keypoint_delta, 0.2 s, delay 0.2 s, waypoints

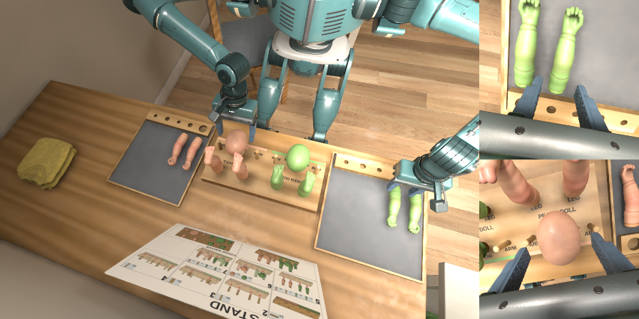R -62 615 385, -6 98 -20, -95 0 30, 85. L 393 690 228, 0 100 0, -95 0 32, 45. Base. Camera 755, -8 90 44, 100 8 0

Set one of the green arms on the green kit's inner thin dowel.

R503472505498501501498499503 L501538501498500498498500498 B500500500
